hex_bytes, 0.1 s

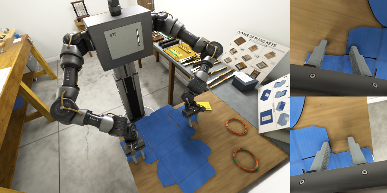R -112 791 266, 19 91 -36, -88 0 -47, 37. L 239 791 479, 20 91 -36, -88 0 -47, 47. Base. Camera 1632, -7 73 68, 99 10 0

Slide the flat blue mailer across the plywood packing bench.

7E47F98258017F4807FFA7F07F881F8087F4802EF2800800800
